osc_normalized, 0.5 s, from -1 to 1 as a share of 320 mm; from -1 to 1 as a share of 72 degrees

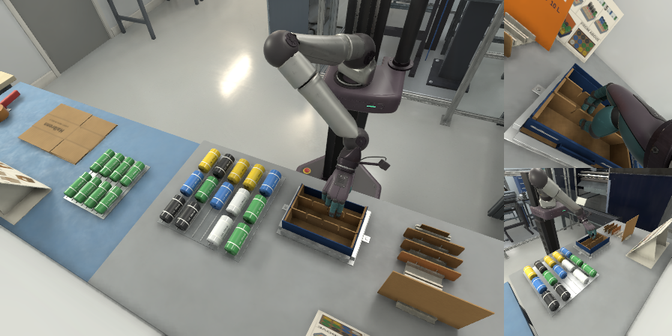R 525 61 61, 16 -5 -99, 98 -9 16, 17, tips 15 31 124, 24 62 125, 7 63 126, -10 40 60, -21 38 56. Base. Camera 1073 85 955, -55 -31 -78, -37 92 -11

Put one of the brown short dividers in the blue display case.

[0.010, 0.037, 0.076, 0.003, 0.010, -0.001, 0.65, 0.000, 0.000, 0.000, 0.000, 0.000, 0.000, 0.000, -0.004, -0.001, 0.000, 0.003, 0.016, -0.002, 0.003, 0.007, 0.000, 0.000, 0.000]
